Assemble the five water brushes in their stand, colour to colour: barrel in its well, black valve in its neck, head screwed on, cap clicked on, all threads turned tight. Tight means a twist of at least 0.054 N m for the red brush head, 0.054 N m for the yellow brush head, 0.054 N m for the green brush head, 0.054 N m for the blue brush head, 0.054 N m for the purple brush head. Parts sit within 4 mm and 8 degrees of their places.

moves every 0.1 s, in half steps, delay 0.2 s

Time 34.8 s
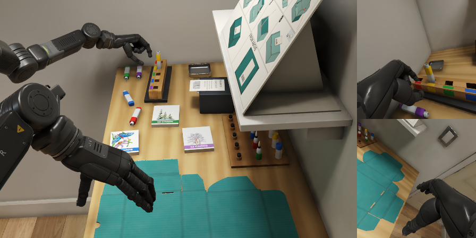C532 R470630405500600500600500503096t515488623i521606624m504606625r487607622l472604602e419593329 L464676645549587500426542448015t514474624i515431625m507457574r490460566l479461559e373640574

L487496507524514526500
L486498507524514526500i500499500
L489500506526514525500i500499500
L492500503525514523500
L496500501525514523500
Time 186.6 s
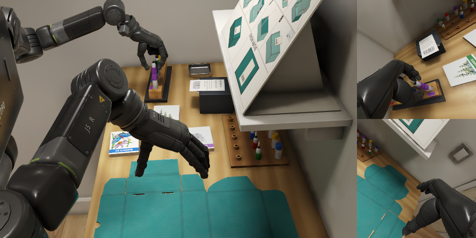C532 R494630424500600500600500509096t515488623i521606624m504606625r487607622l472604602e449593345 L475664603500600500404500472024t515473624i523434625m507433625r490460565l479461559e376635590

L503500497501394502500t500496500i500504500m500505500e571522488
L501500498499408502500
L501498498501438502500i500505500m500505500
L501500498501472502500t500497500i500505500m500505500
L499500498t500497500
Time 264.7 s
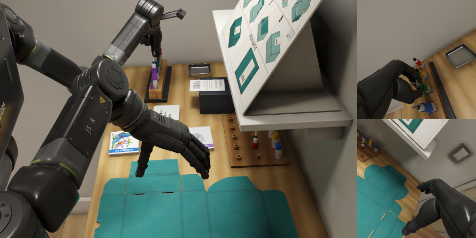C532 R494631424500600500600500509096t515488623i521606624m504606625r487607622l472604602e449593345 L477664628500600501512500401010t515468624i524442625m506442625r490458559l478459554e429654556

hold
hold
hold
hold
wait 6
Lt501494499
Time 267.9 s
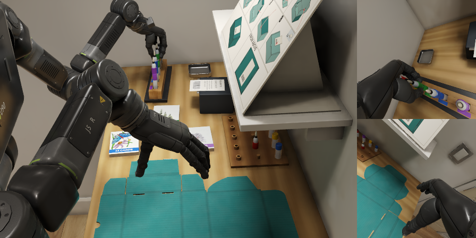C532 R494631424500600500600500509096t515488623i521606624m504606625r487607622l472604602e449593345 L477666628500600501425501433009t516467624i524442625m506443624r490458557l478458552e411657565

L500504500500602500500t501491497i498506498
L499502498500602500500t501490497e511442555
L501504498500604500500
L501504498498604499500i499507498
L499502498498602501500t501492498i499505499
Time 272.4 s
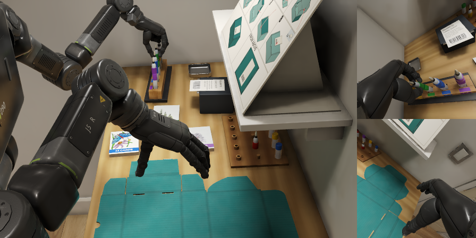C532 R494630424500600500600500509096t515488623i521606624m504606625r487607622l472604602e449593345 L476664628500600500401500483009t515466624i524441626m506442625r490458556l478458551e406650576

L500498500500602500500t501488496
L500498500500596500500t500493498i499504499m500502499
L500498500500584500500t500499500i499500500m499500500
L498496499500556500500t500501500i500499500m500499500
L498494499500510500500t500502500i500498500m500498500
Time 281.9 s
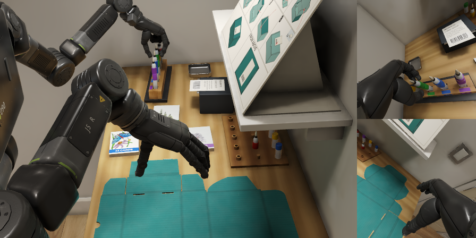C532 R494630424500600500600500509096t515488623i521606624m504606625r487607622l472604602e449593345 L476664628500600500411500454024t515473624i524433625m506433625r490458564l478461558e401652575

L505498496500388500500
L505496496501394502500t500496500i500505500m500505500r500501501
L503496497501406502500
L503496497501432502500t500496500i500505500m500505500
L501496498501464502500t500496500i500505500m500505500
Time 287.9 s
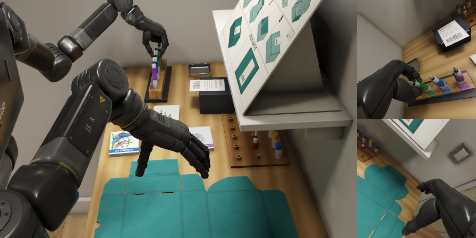C532 R494630424500600500600500509096t515488623i521606624m504606625r487607622l472604602e449593345 L476664628500600501401500488008t516465623i524441625m506442624r490459557l479459552e398645583

L500496500498602501500t500486495i498508497m500506498
L500496500500592500500t500494498i499504499m500503499
L499496498502578499500t500501500i500499500m500499500r500501501
hold
L499496496499498498500t500501500i500498500m500498500
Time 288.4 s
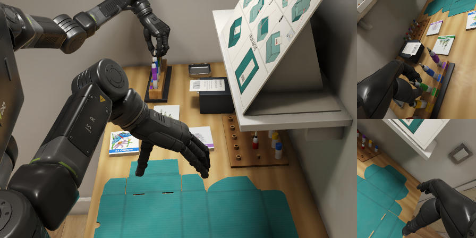C532 R494630425500600500600500509096t515488623i521606624m504606625r487607622l472604602e449593345 L477664628500600500429500570008t516465624i524441625m506442625r490458556l478459551e413625591

L497498497500458500500t500501500i500498500m500497500
L496498499500434500500t500503500i500496500m500496500e429570493
L497496497500414500500t499505500i500495500m500494500r500500502l501502502
L499496496500400500500r500501506l500502505
L499496496500392500500t499503500l500501504e436574464
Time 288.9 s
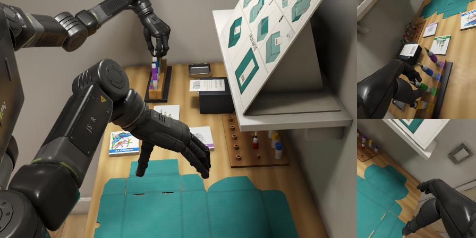C532 R494631425500600500600500509096t515488623i521606624m504606625r487607622l472604602e449593345 L476664628500600500424500565015t516468624i524438625m506438625r490459557l478459551e410628591

L499498496499388498500i500499500r500500503l500501503
L501498496499388498500r500500502l500500502
L501498496500388500500r500500502e498550457
L503496497500390500500l501500502
L505496496500388500500r500500502l501500502
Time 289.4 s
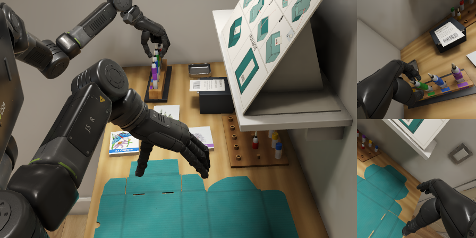C532 R494630424500600500600500509096t515488623i521606624m504606625r487607622l472604602e449593345 L476664628500600500403500476023t515472624i524434625m506434625r490460563l478461556e395646582

L503498497500390500500r500500502
L503498495501390502500i500501500l500500502
L503496495501398502500t500496500i500505500m501503500
L503496497501410502500
L503498497501440502500i500505500m500504501
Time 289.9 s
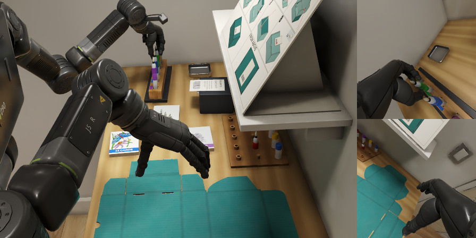C532 R494630424500600500600500509096t515488623i521606624m504606625r487607622l472604602e449593345 L476664627501600500477500403023t515472624i524434625m506434625r490460566l479461559e410653571

Lt500497501i500504500m500504501
Lt500497500m500504500
L498498499498500501500t500496500m500504500
Lt500495498i499503499m500503499r500500499
Lt501490497i499506498m500505498r500500497l500500497
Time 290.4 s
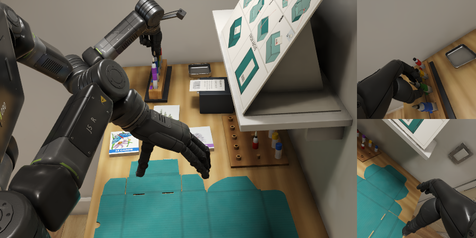C532 R494631424500600500600500509096t515488623i521606624m504606625r487607622l472604602e449593345 L477664627500600501511501401012t515468625i524440626m506439625r490460566l479461560e417652569

Lt501488496i498507498m500506497l501500497
L500496500500518500500t501488496r500500497
L500496500500546500500t501488496i499506498r500500497l501499497
L498498499500572500500t501489497r500500497
L496498499500590500500t501489496r500500497l500500498
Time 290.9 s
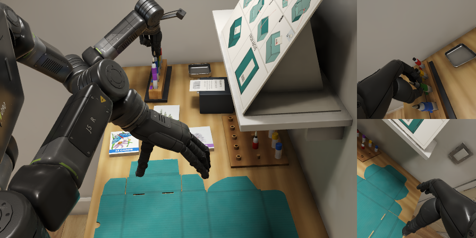C532 R494631424500600500600500509096t515488623i521606624m504606625r487607622l472604602e449593345 L477664627500600500507500400009t515466624i523442625m507441625r490460563l479461557e416652570

L496498499500600500500t501487496i498507498m499507497r500500497l500500498
L498498501499600498500t501485495i498507497l500500498
L498498501499600498500i498508497r500499497l500499498
L498498501499602498500l500499498
L498496499500602500500
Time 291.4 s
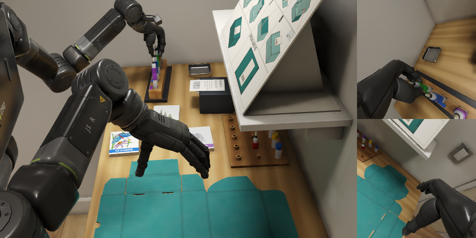C532 R494630424500600500600500509096t515488623i521606624m504606625r487607622l472604602e449593345 L476664627500600500429500430008t516465624i523442625m506441625r491460559l479460553e398651577

L500496500500602500500t500486495r499499499l500499499
L500498500499602498500
L500498500499602498500
L500498500500600500500r500498499
L500496500500598500500
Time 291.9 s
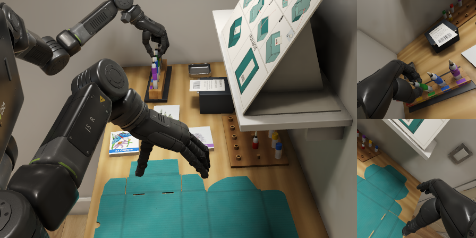C532 R494630424500600500600500509096t515488623i521606624m504606625r487607622l472604602e449593345 L476664628500600500400500505008t515465624i523442625m506441625r490459556l478459551e396641586

L500496500500592500500t500493498i499504499m500504499r500499500
L500496500500580500500t500499500i500500501m500501500r500501500
L499496498500548500500t500501500i500499500m500499500
L499496498500506500500t500501500i500499500m500498500r500501500
L498498501500466500500t500501499i500498499m500497499
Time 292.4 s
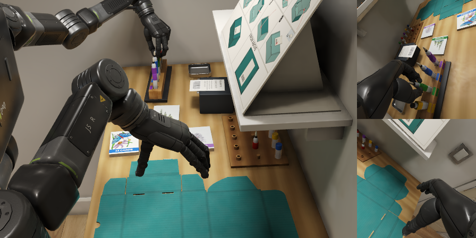C532 R494630424500600500600500509096t515488623i521606624m504606625r487607622l472604602e449593345 L477664628500600500437500578010t515466624i523441626m506441625r490457556l478458551e415622592

L498498501500438500500t500502500i500497500m500497500
L498498499500418500500t500506500i500493500m500495500r500501502l500501503e416574488
L497496497502404499500t500505500r500501506
L499496496500392500500t500503500r500501505l501503504
L499496496499390498500m501498500l501501504e444566464
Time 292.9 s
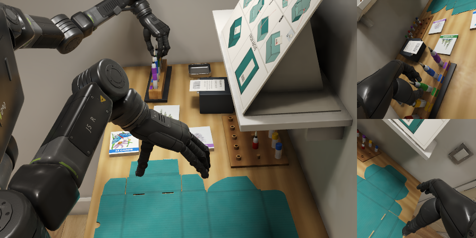C532 R494630425500600500600500509096t515488623i521606624m504606625r487607622l472604602e449593345 L477664628499600500416500554017t515469624i524437625m506437625r490459557l478459552e406630591

L501498496499388498500t500501501r500500502l500500503
L501498496500388500500r500500502l500500503
L503498495500388500500r500500502e514540463
L503498495500388500500r500500502l500500502
L505496496500390500500r500500502
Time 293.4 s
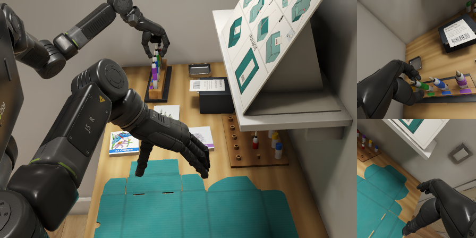C532 R494630424500600500600500509096t515488623i521606624m504606625r487607622l472604602e449593345 L476664628500600500408500460025t515473625i524433625m507433625r490460563l478461557e393646583

L503498497500388500500r500500502
L503498497501396502500t500494500i500505500m500505500l501500501
L503498497499408502500
L503496495499434502500t500494500i500505500m500505500
L501496496501468502500t500495500i500505500m500505500
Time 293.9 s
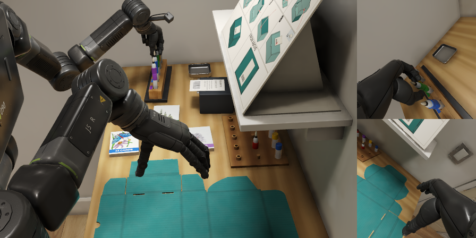C532 R494631424500600500600500509096t515488623i521606624m504606625r487607622l472604602e449593345 L476664628501600500482500402023t515473625i524434625m507434625r490460566l478461559e407651574

Lt500496499i500502500m500501500l500500499
Lt501490496i499505498m499504498r500500498l500500498
Lt501483494i499508497m499507497r500500497l500500497
hold
Lt502484495i498509497m500507497r500500497l501500497
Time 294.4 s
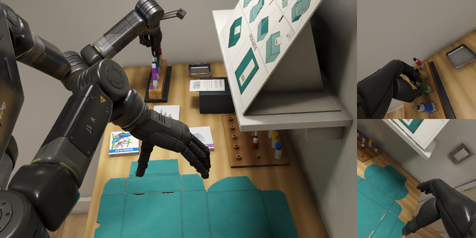C532 R494631424500600500600500509096t515488623i521606624m504606625r487607622l472604602e449593345 L477664628500600500512500401011t515466624i524440626m506439625r490460565l479461559e415650572

Lm500507497r500500497
L499498498500506500500t502484494i498510496m500508496l501499498
L500498500500530500500m500508497r500500497l500500498
L498498501500558500500
L496498499500580500500i498510497r500499497l500500498
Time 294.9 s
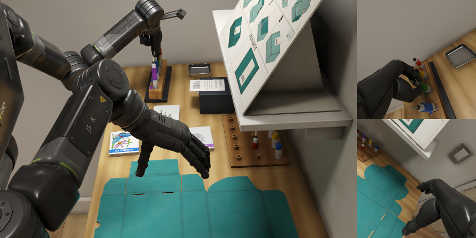C532 R494631424500600500600500509096t515488623i521606624m504606625r487607622l472604602e449593345 L477664627500600500510500401008t515464624i524440625m506441624r490460561l479460555e415650572

L498498499500594500500
L498498499500598500500
L498498501500598500500r499499499l500499499
L500498500499600498500
L500498500498600499500
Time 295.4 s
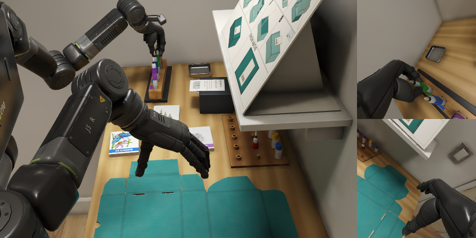C532 R494630424500600500600500509096t515488623i521606624m504606625r487607622l472604602e449593345 L476664628499600500444500417008t515464624i524440625m506441625r491459558l479460553e399650577

L499498498498600501500r500499499l500499499
L498498501500598500500
L500498500499600498500
L500498500499594498500
L499496498500572500500t498483493i498511496m500505497r500499499
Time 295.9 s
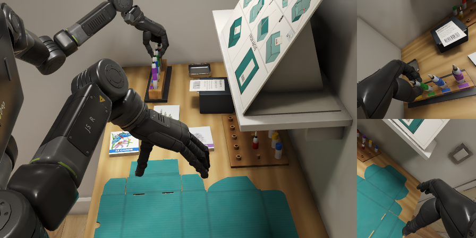C532 R494630424500600500600500509096t515488623i521606624m504606625r487607622l472604602e449593345 L476664628500600500400500501008t517464624i524440625m506442624r490458556l478458551e395638588

L499496498500552500500
L499496496500540500500t495483494m500504498
L499496498500486500500
hold
hold
